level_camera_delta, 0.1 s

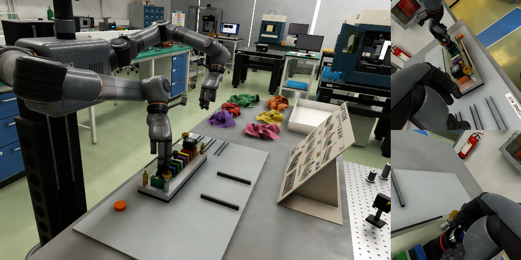R -67 423 735, 0 100 0, 18 0 -98, 31, tips 17 23 123, 26 71 124, 6 70 124, -13 42 57. L 72 357 1093, 0 100 0, 28 0 96, 38, tips 17 -19 123, 26 -74 124, 6 -74 125, -13 -40 67. Base. Camera 545, 3 40 92, 100 -7 0

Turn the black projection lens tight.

R499500499500509501502t500499500i500501500m500501500r500500500 L499500499t500500500i501500500m500500500r500500500 B500500500
